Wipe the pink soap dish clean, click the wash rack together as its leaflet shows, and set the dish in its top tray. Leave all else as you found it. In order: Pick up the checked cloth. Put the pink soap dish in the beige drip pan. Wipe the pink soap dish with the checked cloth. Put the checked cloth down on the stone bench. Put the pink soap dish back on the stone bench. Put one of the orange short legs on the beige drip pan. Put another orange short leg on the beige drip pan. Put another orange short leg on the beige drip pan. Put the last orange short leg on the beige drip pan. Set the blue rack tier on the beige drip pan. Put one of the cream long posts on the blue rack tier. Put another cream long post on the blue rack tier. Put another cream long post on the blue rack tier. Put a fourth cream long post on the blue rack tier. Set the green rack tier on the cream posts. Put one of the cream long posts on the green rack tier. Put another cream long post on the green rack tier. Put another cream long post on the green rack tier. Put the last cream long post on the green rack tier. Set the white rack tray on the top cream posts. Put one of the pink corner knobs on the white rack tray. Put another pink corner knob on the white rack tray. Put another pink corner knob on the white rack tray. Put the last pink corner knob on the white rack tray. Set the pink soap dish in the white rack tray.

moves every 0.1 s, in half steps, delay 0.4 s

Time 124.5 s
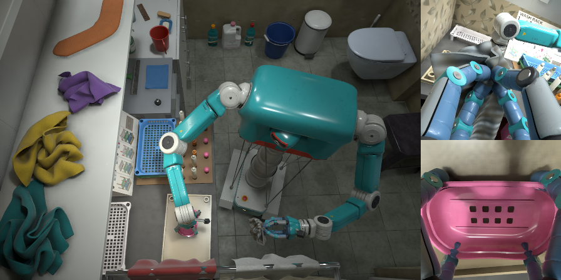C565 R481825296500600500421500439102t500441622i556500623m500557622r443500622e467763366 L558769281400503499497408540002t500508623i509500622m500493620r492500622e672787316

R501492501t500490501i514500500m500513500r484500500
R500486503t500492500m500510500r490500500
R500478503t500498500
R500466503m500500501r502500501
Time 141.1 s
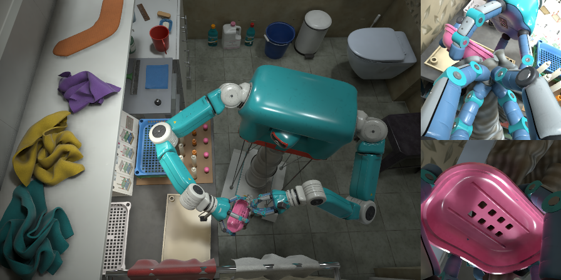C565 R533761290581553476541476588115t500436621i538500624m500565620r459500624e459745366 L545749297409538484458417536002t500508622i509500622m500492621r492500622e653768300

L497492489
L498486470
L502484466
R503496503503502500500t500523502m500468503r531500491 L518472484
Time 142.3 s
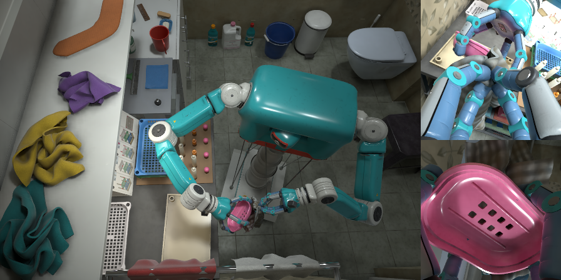C565 R533761291582553476552450569115t500437621i538500624m500566620r459500624e458743367 L552742297409538484458417536002t500508622i509500622m500492621r492500622e657765298

R500498503570546481500 L465524481
R501498501544528489500 L467522483
R500496500515510495500 L475516485
L488502483
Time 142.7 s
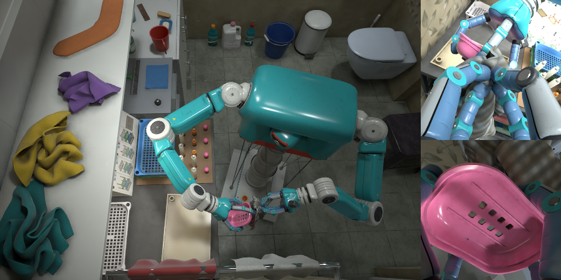C565 R533761290581553477556418508115t500437621i538500624m500566620r459500624e457736367 L552742296409538484458417536002t500508622i509500622m500492621r492500622e656765298

L495494482
L499500499
L499508518
L497516533
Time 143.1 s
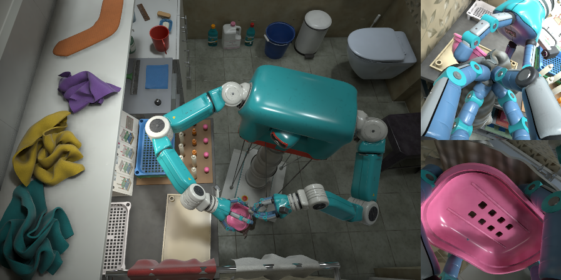C565 R533761290581553477542419459115t500437621i538500624m500565620r459500624e457733367 L545747292409539484458417536002t500508622i509500622m500492621r492500622e653766299

R504494504 L495518534
L498508511
L499490483
L502482463
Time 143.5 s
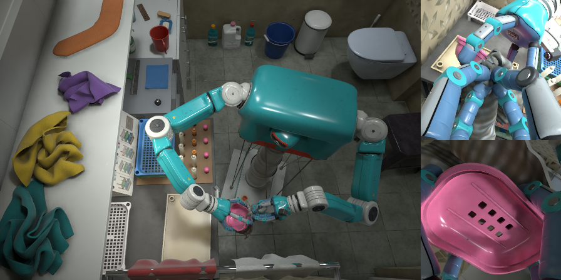C565 R533761290581553477541419458115t500437621i538500624m500565620r459500624e457733367 L544747291409538484458417536002t500508622i509500622m500492621r492500622e653766299

L499486463
L498496490
L499504516
L498512531
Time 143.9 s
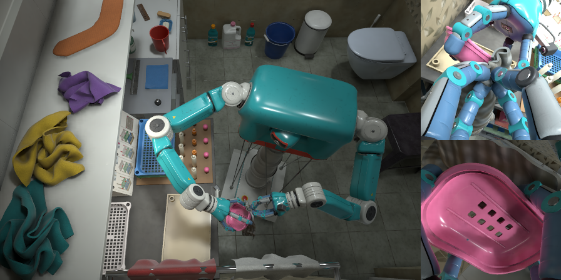C565 R532761290581553476541419458115t500436621i538500624m500565621r459500624e457733367 L544748294409538484459417536002t500507622i509500622m500492621r492500622e653767299

L501516534
L523510525
L550502514
L571508498
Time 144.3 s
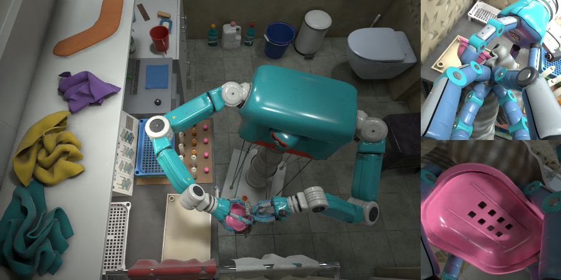C565 R532761290581553476540419458115t500436621i538500624m500565621r459500624e457733367 L544747290409538484458417536002t500508622i509500622m500492621r492500622e653766298

L575524491
L547518494
L516504498
hold
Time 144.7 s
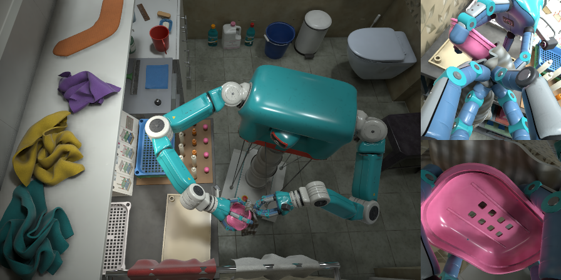C565 R533761290582553477541419459115t500437621i538500624m500565621r459500624e457733367 L549749295409538483458417536002t500508622i509500622m500492621r492500622e657769300

L499498501
hold
hold
hold
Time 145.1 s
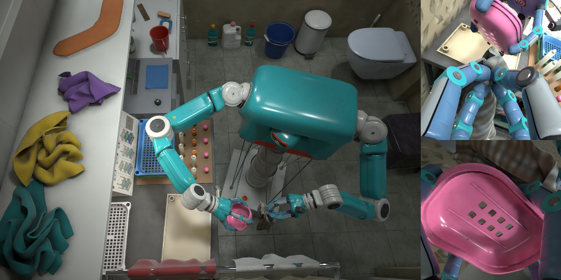C565 R533761290581553477541419459115t500437621i538500624m500565621r459500624e457733367 L560753294409538484458417536002t500508622i509500622m500492621r492500622e668772302

hold
hold
hold
hold
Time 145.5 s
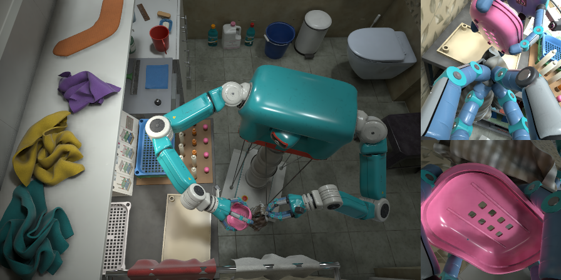C565 R533761290581553477541419459115t500437621i538500624m500565621r459500624e457733367 L560753294409538484458417536002t500508622i509500622m500492621r492500622e668772302

hold
hold
hold
hold
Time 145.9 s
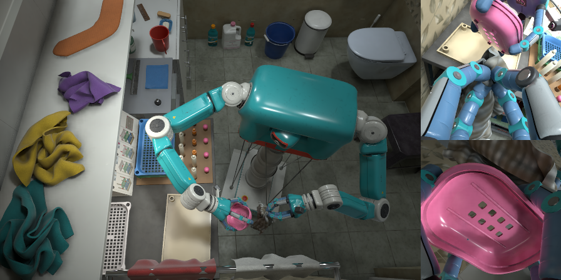C565 R533761290581553477541419459115t500437621i538500624m500565621r459500624e457733367 L560753294409538484458417536002t500508622i509500622m500492621r492500622e668772302

hold
hold
hold
hold
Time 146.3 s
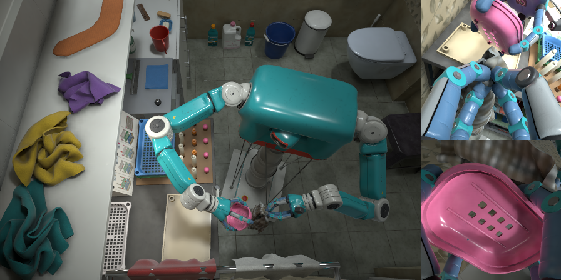C565 R533761290581553477541419459115t500437621i538500624m500565621r459500624e457733367 L560753294409538484458417536002t500508622i509500622m500492621r492500622e668772302

hold
hold
hold
hold
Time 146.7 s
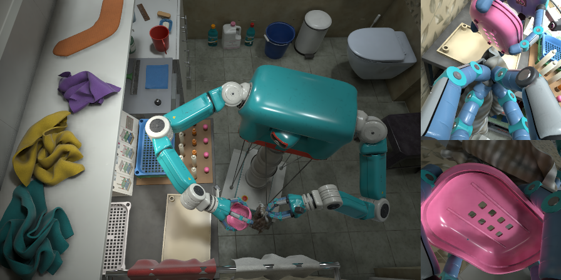C565 R533761290581553477541419459115t500437621i538500624m500565621r459500624e457733367 L560753294409538484458417536002t500508622i509500622m500492621r492500622e668772302

hold
hold
hold
hold
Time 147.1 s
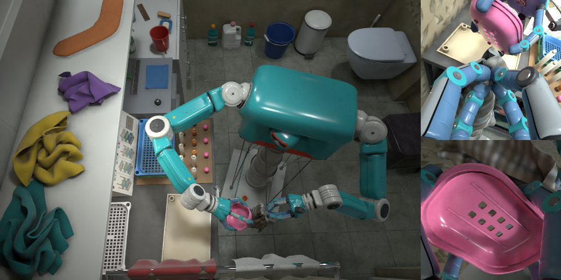C565 R533761290581553477541419459115t500437621i538500624m500565621r459500624e457733367 L560753294409538484458417536002t500508622i509500622m500492621r492500622e668772302

hold
hold
hold
hold
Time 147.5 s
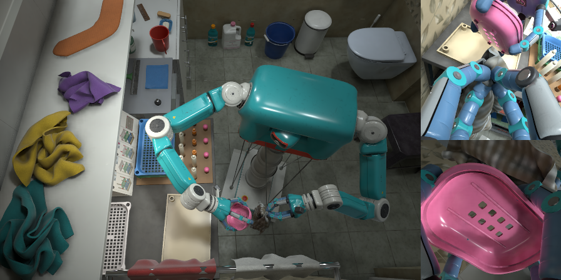C565 R533761290581553477541419459115t500437621i538500624m500565621r459500624e457733367 L560753294409538484458417536002t500508622i509500622m500492621r492500622e668772302

hold
hold
hold
hold
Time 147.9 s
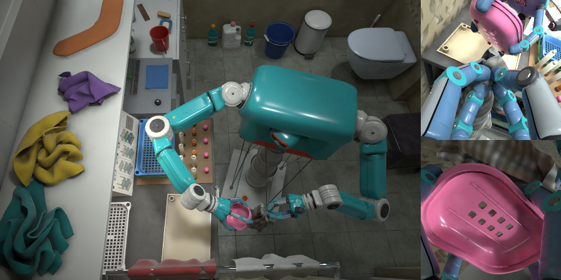C565 R533761290581553477541419459115t500437621i538500624m500565621r459500624e457733367 L560753294409538484458417536002t500508622i509500622m500492621r492500622e668772302

hold
hold
hold
hold
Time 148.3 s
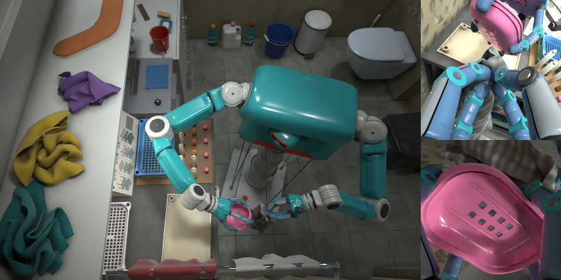C565 R533761290581553477541419459115t500437621i538500624m500565621r459500624e457733367 L560753294409538484458417536002t500508622i509500622m500492621r492500622e668772302

hold
hold
hold
hold
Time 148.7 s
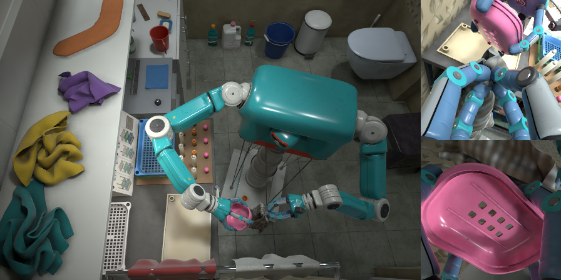C565 R533761290581553477541419459115t500437621i538500624m500565621r459500624e457733367 L560753294409538484458417536002t500508622i509500622m500492621r492500622e668772302

hold
hold
hold
hold
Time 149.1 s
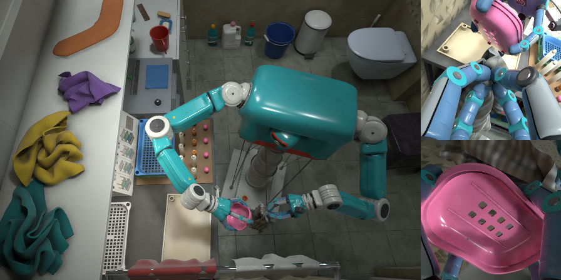C565 R533761290581553477541419459115t500437621i538500624m500565621r459500624e457733367 L560753294409538484458417536002t500508622i509500622m500492621r492500622e668772302

hold
hold
hold
hold
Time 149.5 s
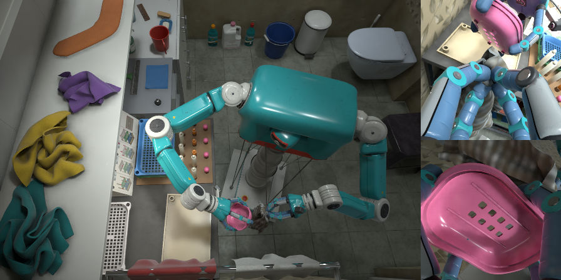C565 R533761290581553477541419459115t500437621i538500624m500565621r459500624e457733367 L560753294409538484458417536002t500508622i509500622m500492621r492500622e668772302

hold
hold
hold
hold
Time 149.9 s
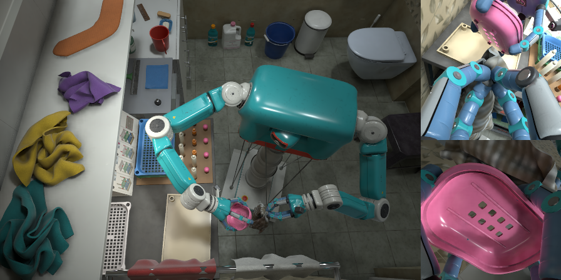C565 R533761290581553477541419459115t500437621i538500624m500565621r459500624e457733367 L560753294409538484458417536002t500508622i509500622m500492621r492500622e668772302

hold
hold
hold
hold
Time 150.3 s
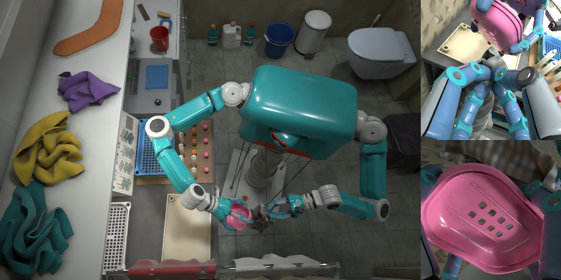C565 R533761290581553477541419459115t500437621i538500624m500565621r459500624e457733367 L560753294409538484458417536002t500508622i509500622m500492621r492500622e668772302

hold
hold
hold
hold
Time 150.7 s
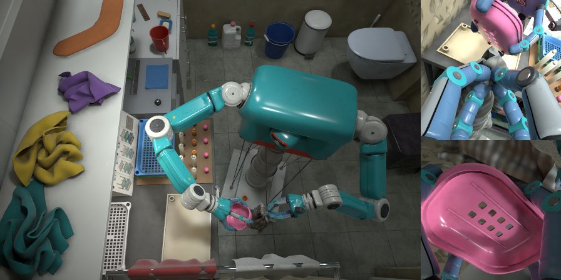C565 R533761290581553477541419459115t500437621i538500624m500565621r459500624e457733367 L560753294409538484458417536002t500508622i509500622m500492621r492500622e668772302

hold
hold
hold
hold
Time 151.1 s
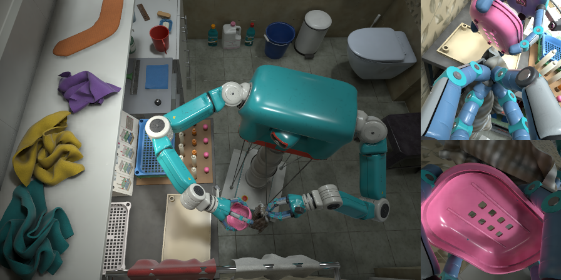C565 R533761290581553477541419459115t500437621i538500624m500565621r459500624e457733367 L560753294409538484458417536002t500508622i509500622m500492621r492500622e668772302

hold
hold
hold
hold
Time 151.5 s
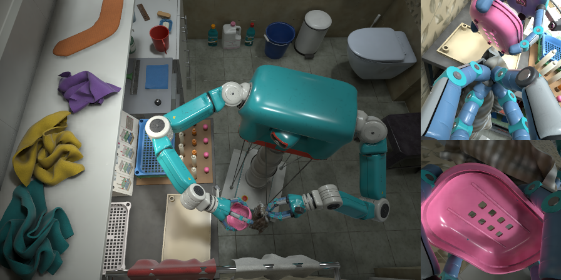C565 R533761290581553477541419459115t500437621i538500624m500565621r459500624e457733367 L560753294409538484458417536002t500508622i509500622m500492621r492500622e668772302

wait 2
R486504506496492504500 L503496500
R469514509492482509500 L507494498
R455520513489476509500 L507494498500498500500
R449524513486470512500 L507494498
R447526513485468513500 L508492497
R448526514486468515500 L510492495500498500500
R448526514486470515500 L511490494
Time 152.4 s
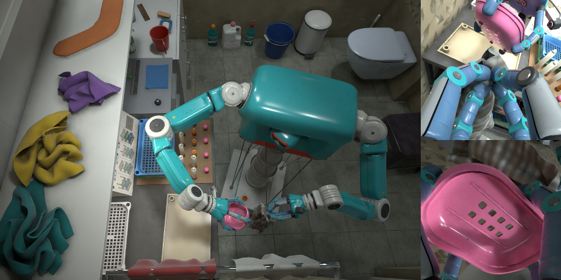C565 R530762291581555480546419464115t500437621i538500624m500565621r459500624e456734367 L560753293409538483458417536002t500508622i509500622m500492621r492500622e669771302

R448526514485470513500 L511490494499498499500
R447526516485470513500 L512490493499498499500
R448526514488468513500 L512490493500498500500
R448526514486468515500 L514488491500496500500
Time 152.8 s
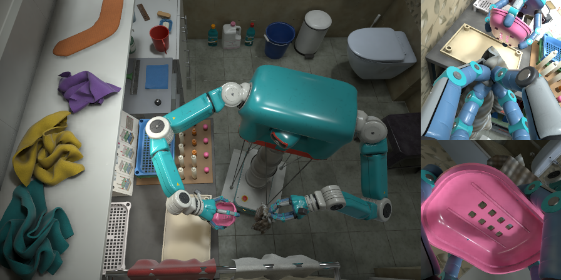C565 R518769295579561493560421485115t500437621i538500624m500565621r459500624e457736367 L562752292409538482458417536002t500508622i509500622m500492621r492500622e670771302

R451526514485470513500 L515488492
R447526516486470515500 L515488492500498500500
R447526516486468515500 L515488492501498499500
R450524516485468513500 L514488491501496499500
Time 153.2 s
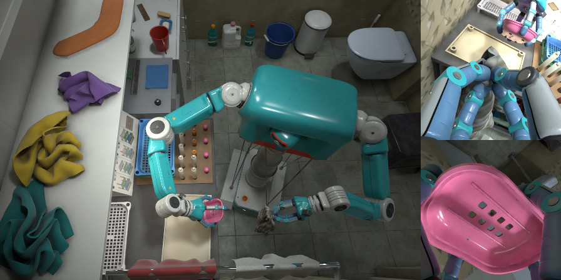C565 R506775298573568504568427508115t500437621i538500624m500565621r459500624e457737367 L564750290410539481457417535002t500508622i509500622m500492621r492500622e672769301

R450526516485470513500 L514488491
R447526516486470515500 L515488492500498500500
R448526514486470515500 L515488492500498500500
R449526513485470513500 L515490492499496499500
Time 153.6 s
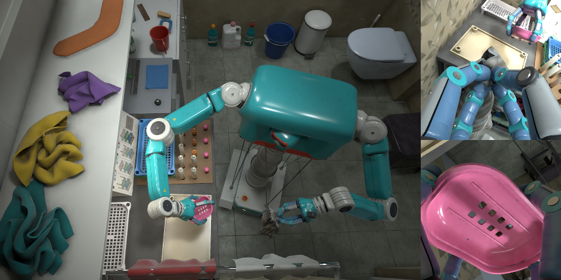C565 R496781301565575511570435529115t500437621i538500624m500565621r459500624e457737366 L567748288410539479456417534002t500508622i509500622m500492621r492500622e675768301

R450526516485468513500 L515488492
R448526517486468515500 L515486492500498500500
R448526517486470515500 L514488491500498500500
R450526516485470513500 L514490491500496500500
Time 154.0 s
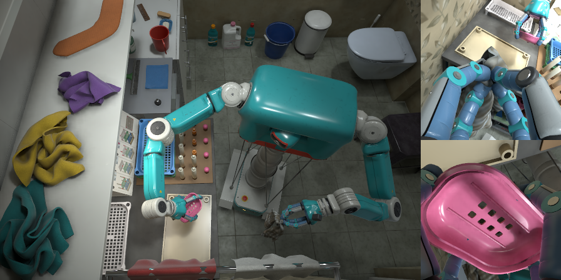C565 R483788305552584517566448554115t500437621i538500624m500565621r459500624e457737367 L571746285411539477455417533002t500508622i509500622m500492621r492500622e677766301

R450526516485470513500 L515488492
R448526514485470513500 L515488492500498500500
R447526516486470515500 L515488492500498500500
R448526517486470515500 L514488491501496499500
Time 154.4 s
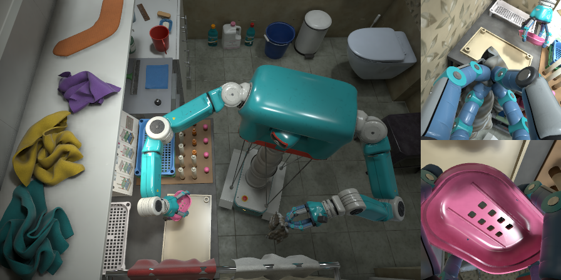C565 R472794307540590519556460572115t500437621i538500624m500565621r459500624e456737369 L574744283411540476454417532002t500508622i509500622m500492621r492500622e679765301

R448526517485468513500 L514488491
R448526517485468513500 L512488493500498500500
R450526516485470513500 L514490494500498500500
R448526517486470515500 L511492494499498499500
